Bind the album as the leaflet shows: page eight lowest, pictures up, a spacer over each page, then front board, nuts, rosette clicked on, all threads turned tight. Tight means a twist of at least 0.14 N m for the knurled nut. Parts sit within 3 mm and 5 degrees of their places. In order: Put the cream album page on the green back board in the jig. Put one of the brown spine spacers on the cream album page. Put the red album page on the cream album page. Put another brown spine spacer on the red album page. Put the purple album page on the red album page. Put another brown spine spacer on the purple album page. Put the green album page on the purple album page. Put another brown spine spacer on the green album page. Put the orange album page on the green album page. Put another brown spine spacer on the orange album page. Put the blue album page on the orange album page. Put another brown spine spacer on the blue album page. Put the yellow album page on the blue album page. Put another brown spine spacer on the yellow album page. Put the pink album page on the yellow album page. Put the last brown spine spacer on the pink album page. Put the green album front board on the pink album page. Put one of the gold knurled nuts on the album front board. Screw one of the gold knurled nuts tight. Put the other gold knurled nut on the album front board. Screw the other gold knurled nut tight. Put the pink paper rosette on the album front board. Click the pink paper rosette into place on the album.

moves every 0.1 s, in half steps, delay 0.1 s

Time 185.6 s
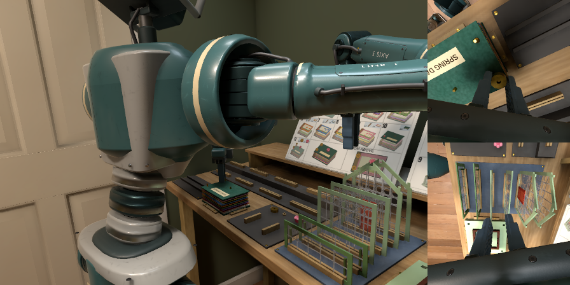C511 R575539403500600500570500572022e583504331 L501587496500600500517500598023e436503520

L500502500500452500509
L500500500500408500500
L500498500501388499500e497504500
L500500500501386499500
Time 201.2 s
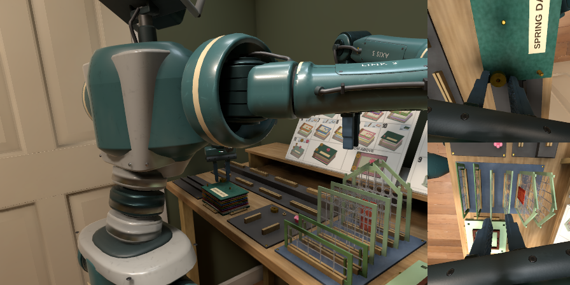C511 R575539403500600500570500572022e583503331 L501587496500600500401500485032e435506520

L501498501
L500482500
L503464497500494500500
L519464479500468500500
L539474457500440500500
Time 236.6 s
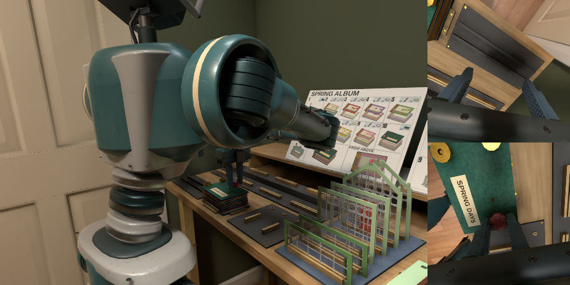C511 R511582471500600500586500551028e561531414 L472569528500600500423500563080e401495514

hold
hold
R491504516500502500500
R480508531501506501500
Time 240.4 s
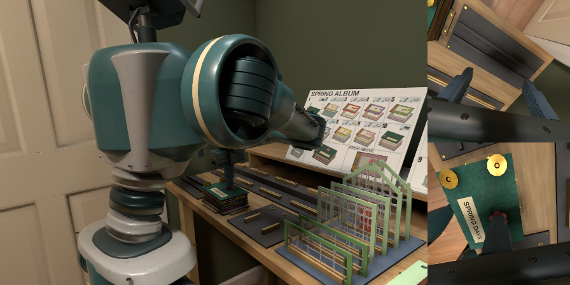C511 R507584477500600500588500547000e555531419 L472569528500600500423500563080e401495514

R500486500
hold
hold
R500506500
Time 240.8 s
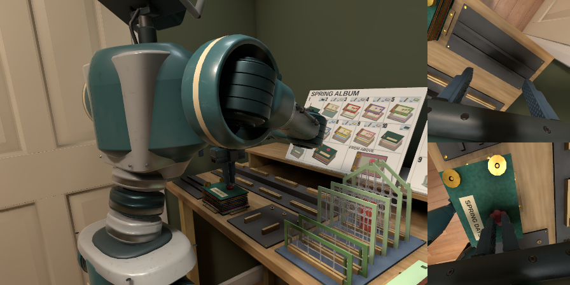C511 R507582477500600500588500547016e556530419 L472569528500600500423500563080e401495514

R500518500
R500522500
R499516501
R499508501500500500489
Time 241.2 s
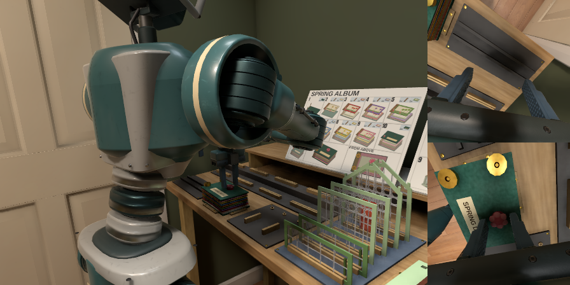C511 R507585477500600500588500547036e555531419 L472569528500600500423500563080e401495514

R500504500
hold
hold
hold
R500496500500500500496
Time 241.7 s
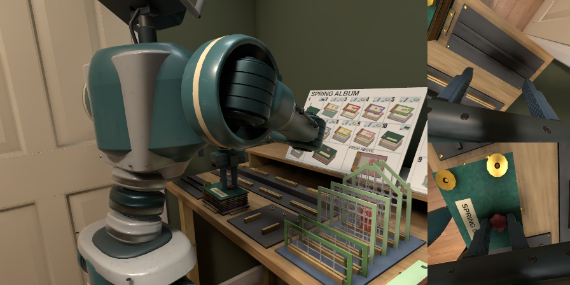C511 R507587477500600500588500547028e555532419 L472569528500600500423500563080e401495514

R500494500
hold
hold
hold
R500502500
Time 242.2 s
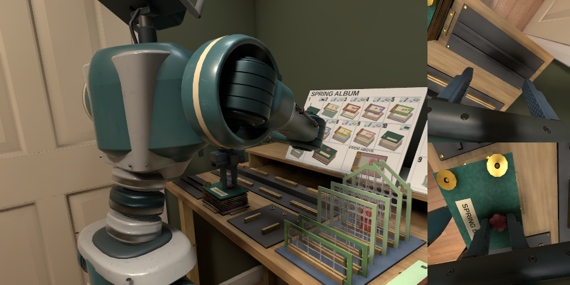C511 R507586477500600500588500547028e555532419 L472569528500600500423500563080e401495514

R500504500500500500511
R501504499
hold
R500502500
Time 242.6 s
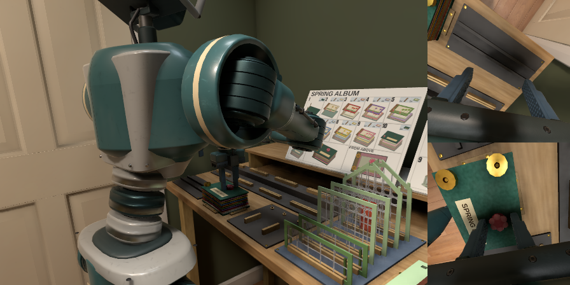C511 R507587477500600500588500547039e555532419 L472569528500600500423500563080e401495514

R500498500
R500482500
R497462500500500500540
R486442498501500501540
R473426491500500500537
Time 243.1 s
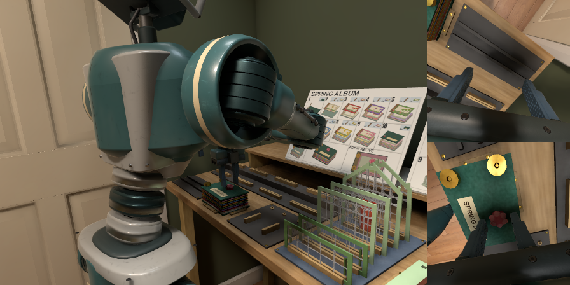C511 R507583477500600500588500547043e555530419 L472569528500600500423500563080e401495514

R460418488500500500500
R453418487e487448526
R453420487e489426527
R458426487e486426525
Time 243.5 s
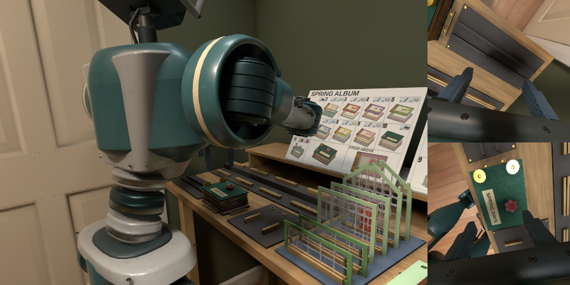C511 R499565474500600500588500547079e554521424 L472569528500600500423500563080e401495514

R467442489e487440518
R475460491e489450512
R487480496e495468506
hold
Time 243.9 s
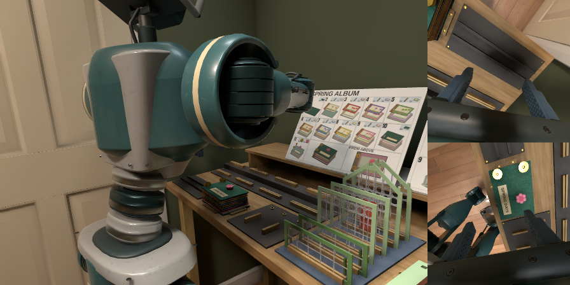C511 R491552472500600500588500547080e552507428 L472569528500600500423500563080e401495514

hold
R501498501
hold
hold
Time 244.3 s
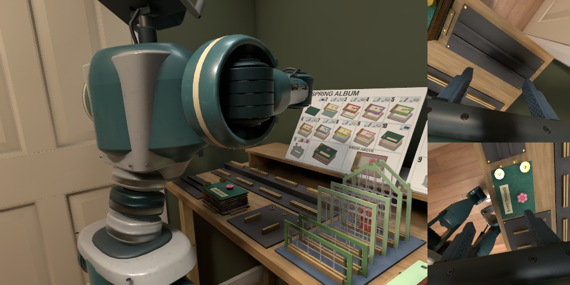C511 R491551472500600500588500547080e551506428 L472569528500600500423500563080e401495514

hold
hold
hold
hold
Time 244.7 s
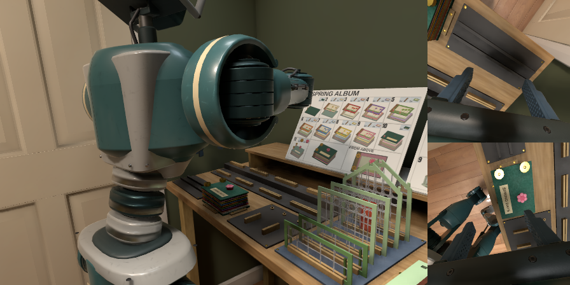C511 R491551472500600500588500547080e551506428 L472569528500600500423500563080e401495514

hold
hold
hold
hold
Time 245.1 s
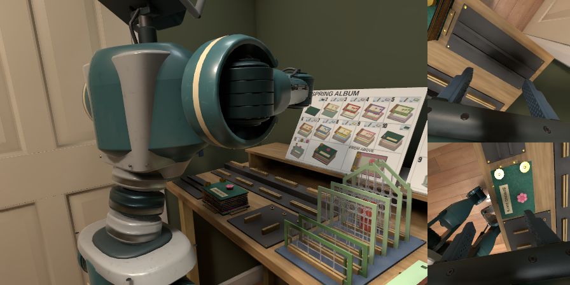C511 R491551472500600500588500547080e551506428 L472569528500600500423500563080e401495514

done
